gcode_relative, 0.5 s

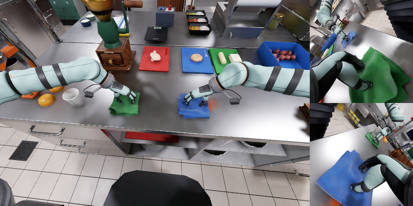R 475 -133 875, 1 1 -100, 1 100 1, 44, tips 12 11 105, 17 68 106, 3 66 105. L 464 179 874, 0 -1 -100, -4 100 -1, 43, tips 12 -10 104, 18 -65 105, 3 -65 105. Base. Head 6 46. Camera 154 8 1325, 57 7 -82, 10 -100 -2

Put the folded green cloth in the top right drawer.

T1 G91 G1 X0.7 Y-0.7 Z-0.8 A0.0 B0.0 C0.0 S28.3
T1 M100 (thumb) -0.1 3.1 0.0
T1 M100 (index) -0.1 -7.5 0.0
T1 M100 (middle) 0.0 -6.7 0.0
T2 G91 G1 X0.3 Y0.2 Z0.0 A0.0 B0.0 C0.0 S26.6
T2 M100 (thumb) 0.0 -3.1 0.0
T2 M100 (index) 0.0 7.4 0.1
T2 M100 (middle) 0.0 7.0 -0.1
